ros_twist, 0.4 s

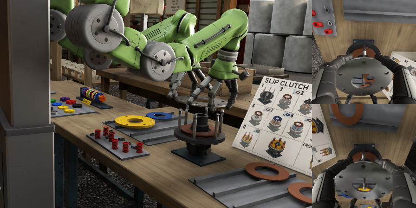R 453 -115 1018, 1 18 -98, -99 -13 -3, 50, tips 20 -33 147, 18 33 147, -18 103 128, -18 -104 128. L 436 15 1017, 5 -18 -98, 99 15 3, 51, tips 20 33 147, 18 -34 147, -18 -102 129, -18 103 129. Base. Camera -261 -940 1250, 50 84 -22, 87 -50 6

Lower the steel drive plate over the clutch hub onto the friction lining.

right_twist: {linear: {x: 0.003, y: 0.000, z: -0.040}, angular: {x: 0.01, y: -0.05, z: 0.00}}
right_gripper: {position: 0.035}
right_thumb: {thumb_x: 0.000, thumb_y: 0.000, thumb_z: 0.000}
right_index: {index_x: 0.000, index_y: 0.000, index_z: 0.000}
right_middle: {middle_x: 0.000, middle_y: 0.000, middle_z: 0.000}
right_ring: {ring_x: 0.000, ring_y: 0.000, ring_z: 0.000}
left_twist: {linear: {x: 0.000, y: -0.001, z: -0.039}, angular: {x: 0.01, y: -0.06, z: -0.01}}
left_gripper: {position: 0.036}
left_thumb: {thumb_x: 0.000, thumb_y: 0.000, thumb_z: 0.000}
left_index: {index_x: 0.000, index_y: 0.000, index_z: 0.000}
left_middle: {middle_x: 0.000, middle_y: 0.000, middle_z: 0.000}
left_ring: {ring_x: 0.000, ring_y: 0.000, ring_z: 0.000}
cmd_vel: {linear: {x: 0.000, y: 0.000}, angular: {z: 0.000}}
